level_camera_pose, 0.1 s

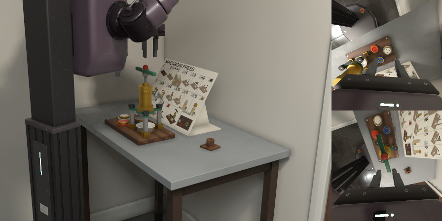R -59 272 1682, 0 100 1, 92 -1 38, 32. L -209 387 1870, 0 100 -1, -7 1 100, 47. Base. Camera 630, 0 29 96, 100 -2 0
R485568670500600501592499538032 L448597718500600499493501600047 B500500500

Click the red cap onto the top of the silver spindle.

R491569660500600500592500538032 L448597717500600499493501600047
